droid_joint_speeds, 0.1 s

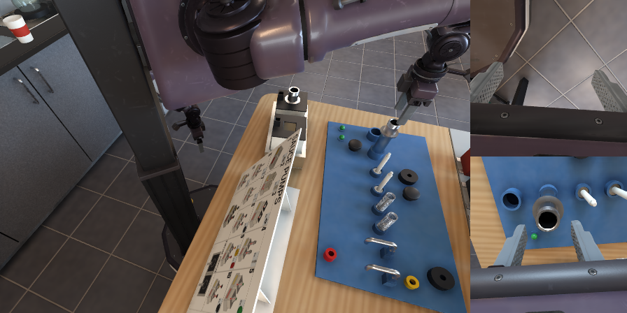R joints 105 25 -127 76 -63 20 -1, 574 -193 980, 0 0 -100, -61 -79 0, 54. L joints -38 4 16 68 -15 -31 -3, 60 330 544, 0 0 -100, 0 100 0, 110. Torso joints 810. Base. Camera -48 -532 1478, 20 59 -78, 93 -36 -3

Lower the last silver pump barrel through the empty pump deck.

[-0.14, -0.08, -0.01, -0.14, 0.08, -0.03, -0.01, 0.51, 0.00, 0.00, 0.00, 0.00, 0.00, 0.00, 0.00, 0.00, -0.001, 0.000, 0.000, 0.00]
